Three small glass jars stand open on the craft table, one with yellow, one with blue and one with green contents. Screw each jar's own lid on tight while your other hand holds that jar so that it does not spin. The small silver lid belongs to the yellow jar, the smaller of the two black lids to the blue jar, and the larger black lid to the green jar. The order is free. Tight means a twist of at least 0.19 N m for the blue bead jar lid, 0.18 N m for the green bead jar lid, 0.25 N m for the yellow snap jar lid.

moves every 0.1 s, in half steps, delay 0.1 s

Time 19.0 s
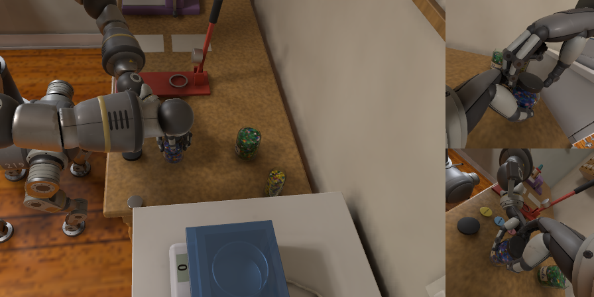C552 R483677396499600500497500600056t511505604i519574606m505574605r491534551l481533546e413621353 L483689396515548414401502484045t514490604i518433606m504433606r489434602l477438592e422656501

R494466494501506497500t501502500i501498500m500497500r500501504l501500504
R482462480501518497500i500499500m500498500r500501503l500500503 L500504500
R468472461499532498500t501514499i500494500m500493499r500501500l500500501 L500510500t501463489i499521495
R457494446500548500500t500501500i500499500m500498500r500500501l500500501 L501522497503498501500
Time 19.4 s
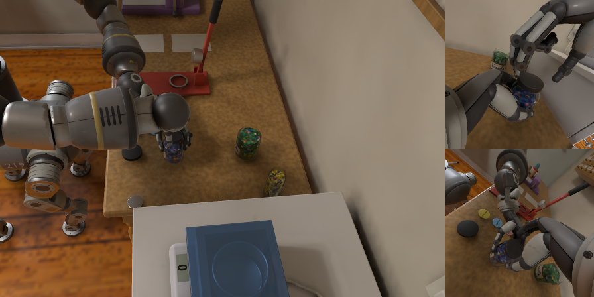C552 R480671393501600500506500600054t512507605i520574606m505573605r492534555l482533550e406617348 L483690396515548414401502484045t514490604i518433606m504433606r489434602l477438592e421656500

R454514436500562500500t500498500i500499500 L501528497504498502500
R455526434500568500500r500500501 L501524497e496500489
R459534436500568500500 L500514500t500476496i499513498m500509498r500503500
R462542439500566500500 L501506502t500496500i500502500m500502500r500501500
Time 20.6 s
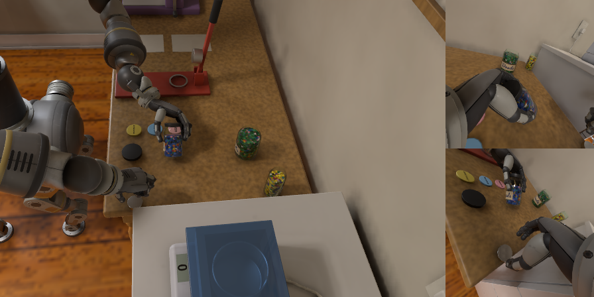C552 R462694363500600500581500559051t512508605i520572606m505571605r492534556l482533550e380607340 L482690409516550415401502483059t514498604i518426606m503426606r489427602l477428592e424656516

R500502500 Lt499503500i500495499m500495499e501498509
L499502498t500501500i500499500m500499500
Li500501500m500501500
hold
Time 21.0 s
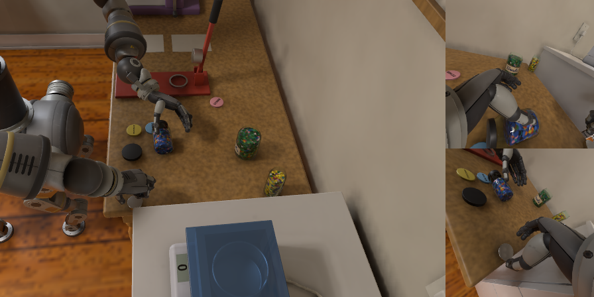C552 R462694363500600500580500559051t512508605i520572606m505571605r492534556l482533550e380607340 L481689411516550415401502483069t513502604i518420605m503420605r489420602l477421590e424656517

L500500500
hold
hold
hold
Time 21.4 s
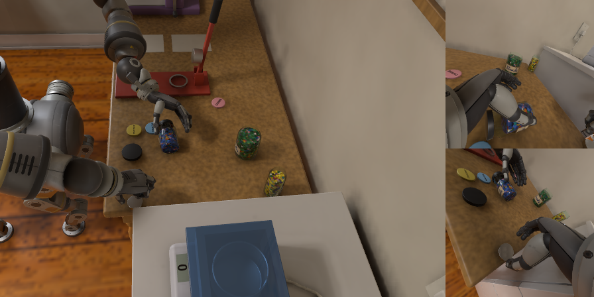C552 R462694363500600500580500559051t512508605i520572606m505571605r492534556l482533550e380607340 L481689410516550415401502483069t513501604i518420605m503420606r489420602l477421590e424656517

hold
hold
hold
hold
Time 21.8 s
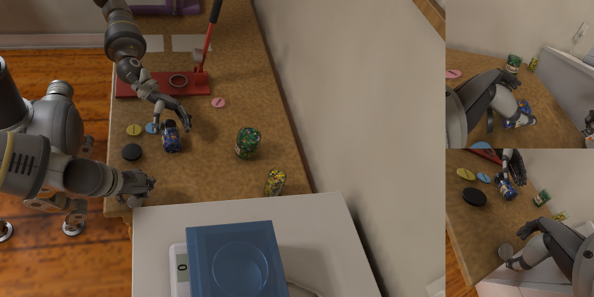C552 R462694363500600500580500559051t512508605i520572606m505571605r492534556l482533550e380607340 L481689411516550415401502483069t513501604i518420605m503420606r489420602l477421590e424656517

hold
hold
hold
hold
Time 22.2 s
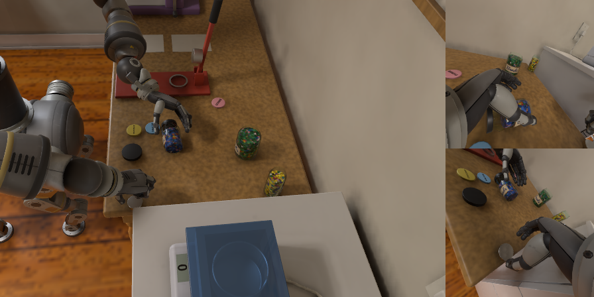C552 R462694363500600500580500559051t512508605i520572606m505571605r492534556l482533550e380607340 L481689411516550415401502483069t513501604i518420605m503420606r489420602l477421590e424656517

hold
hold
hold
L500498500510498501500m500499500
L501498502524494505500
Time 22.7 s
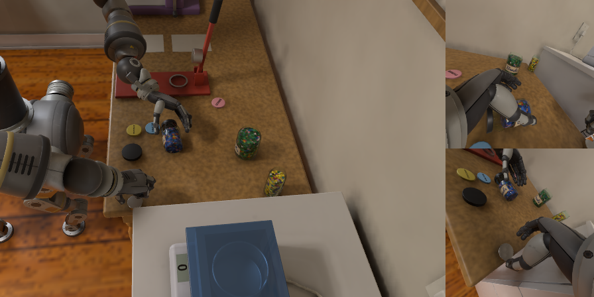C552 R462694363500600500580500559051t512508605i520572606m505571605r492534556l482533550e380607340 L481689411516550415402502483069t513501604i518420605m503420606r489420602l477421590e425655516

L501504502537492509500e519468477
L497516502545490511500
L496526505544490512500
L499534505537492511500e499492462
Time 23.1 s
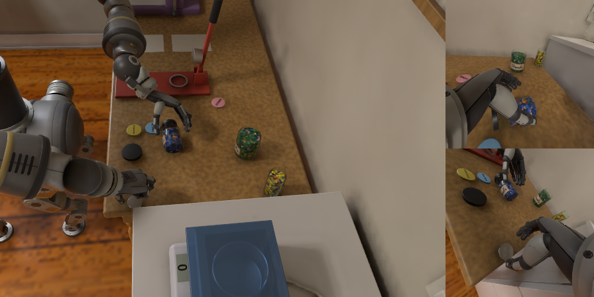C552 R462694363500600500580500559051t512508605i520572606m505571605r492534556l482533550e380607340 L481691412517572433403501477069t513501604i518420605m503420606r489420602l477421590e428649510

L499538505523496508500e487516473
L499534503511498503500t500498500i500501500m500501500r501501500
L499522503t500499500i499500500m500500499r501503500
L500510500t500491501i500504501m500502500r500505500l500503501
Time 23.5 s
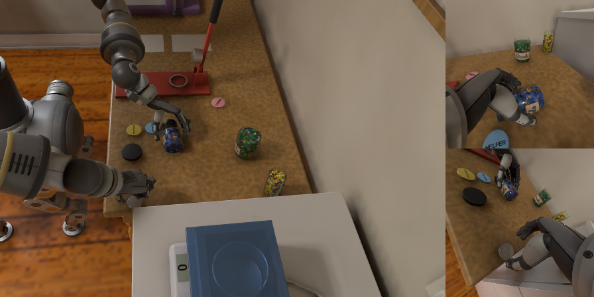C552 R462694363500600500580500559051t512508605i520572606m505571605r492534556l482533550e380607340 L481699413515582445403500474068t513500604i518421605m503420605r490421602l477421590e426652506

Lt499499500i500501500m500501500r500501500l500506502
Lt499497500i500503500m500504501r500502500l500509502
L500500500t500498499m500505500r500505500
Li500503500m500505500r500505500l500505500
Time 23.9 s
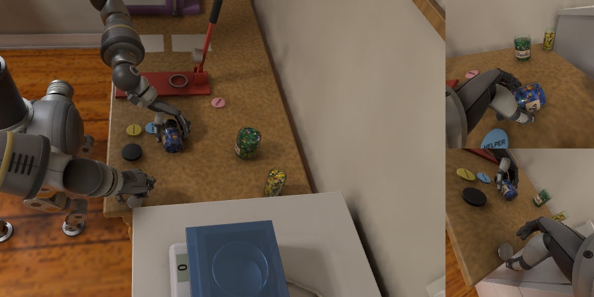C552 R462694363500600500580500559051t512508605i520572606m505571605r492534556l482533550e380607340 L481700413515582445403500474061t513497605i518424606m503423606r490424602l477429592e426652505

Lt500496500i500503500m500505500r500505500l500503500
Lt500495500i500503500m500505500r500505500l500503500
Lt500499501i500503500m500505500r500505500l500504500
Li500503500m500505500r500505500l500499500
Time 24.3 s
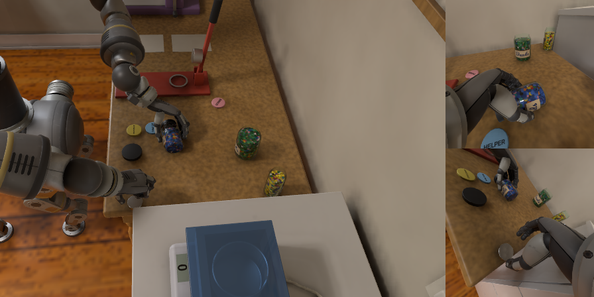C552 R462694363500600500580500559051t512508605i520572606m505571605r492534556l482533550e380607340 L481700413515582445403500474052t513493604i517427606m504429606r490431602l477433592e426652505

Lt500501500i500503500m500505500r500505500
Lt500502500i500504500m500501500r500505500
Lr500505500
Li500504500r500499500l500499500
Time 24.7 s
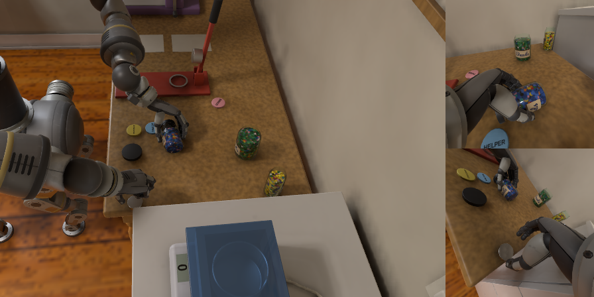C552 R462694363500600500580500559051t512508605i520572606m505571605r492534556l482533550e380607340 L481700413515582445403500474052t513496605i517431606m504433606r490436602l477432592e426652506

Lt499501500i500505500
Li500500499m500501500r500501500l500499500
Lt500484499i500507499m500505499
Lt502469496i500513498m500509498r500504499
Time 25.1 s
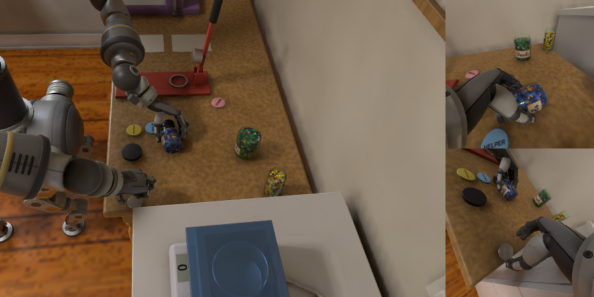C552 R462694363500600500580500559051t512508605i520572606m505571605r492534556l482533550e380607340 L481700413515582445403500474052t513497605i517433605m504433606r490437602l477430592e426652506

Lt503462492i500519496m500510497r500506499l500501500
Li499520496
Lt502463491i499524495m500513497
Lr501507498l500501500
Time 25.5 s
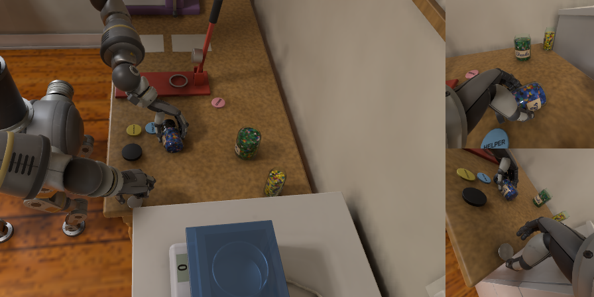C552 R462694363500600500580500559051t512508605i520572606m505571605r492534556l482533550e380607340 L481700413515582445403500474046t514492605i517433605m503434605r489437602l477431592e426652506

Lt502463490m501513497
hold
hold
L500492500
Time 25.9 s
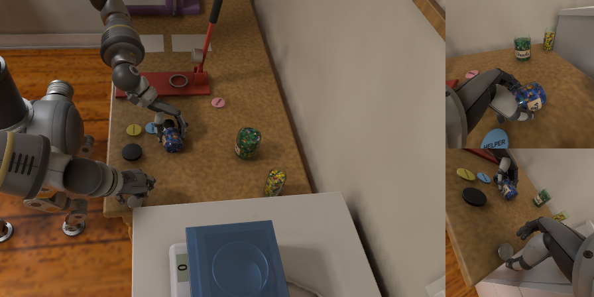C552 R462694363500600500580500559051t512508605i520572606m505571605r492534556l482533550e380607340 L481700413515582445403501474046t514493605i517434605m503436605r490439602l477432592e426652506

L500484500501504502500
L502470499506516503500
L501464497514530504500
L502464496522546501500t500462490r500505499l500501500
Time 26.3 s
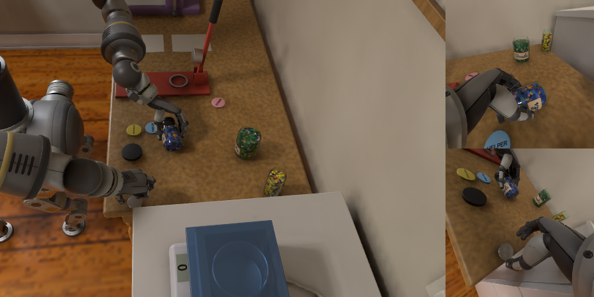C552 R462694363500600500580500559051t512508605i520572606m505571605r492534556l482533550e380607340 L481695413510584446402500482046t514493605i517434606m503436605r490439602l477432592e428648507

L504470495526558501500
L503476494531562498500e521452492
L501480490532564495500
L498484489534562492500e508466474
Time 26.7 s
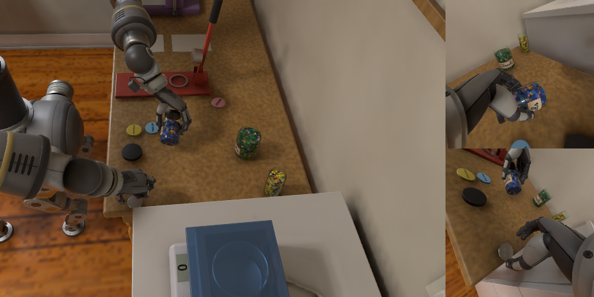C552 R462694363500600500580500559051t512508605i520572606m505571605r492534556l482533550e380607340 L480690412491593465403500523046t514493605i517434606m503436605r489438602l477433592e433637506

L501484490533562485500e504474470
L498490489533560481500
L497490490533560477500
L494492490531558473500e497488474
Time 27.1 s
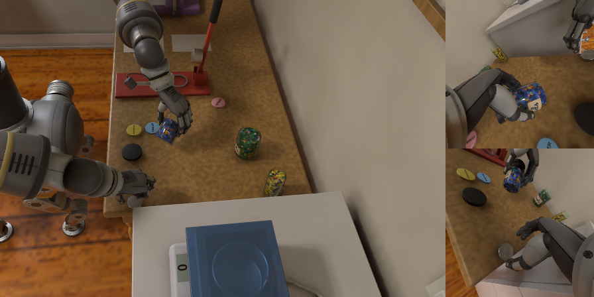C552 R462694363500600500580500559051t512508605i520572606m505571605r492534556l482533550e380607340 L480688411493599493422499563046t514493605i517434606m503436605r489438602l477433592e434632500

L494494490529558470500t499463490l500501500e497496479
L494498490528556465500e496502486
L497500490525554460500e496508493
L493502488520554459500e495520503
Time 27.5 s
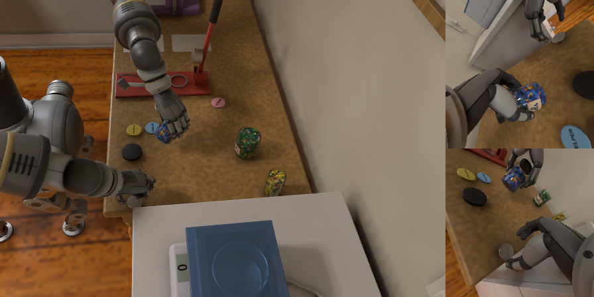C552 R462695363500600500580500559051t512508605i520572606m505571605r492534556l482533550e380607340 L480687409518598512454497589046t513493605i517434606m503436605r489438602l477434592e433632497

L490502487515554454500e493528511
L493506488513550451500e492534518
L496510489509548448500e490540522
L494516485504548447500e485550522
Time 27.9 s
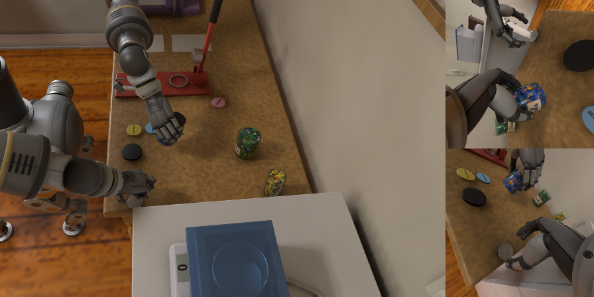C552 R462694363500600500580500559051t512508605i520572606m505571605r492534556l482533550e380607340 L480687407554584509490496599046t512493605i517434606m503436605r489438602l477434592e431639500

L496518481501544449500e480550518
L498522473498534460500
L502524471497524471500
L500520477498512485500
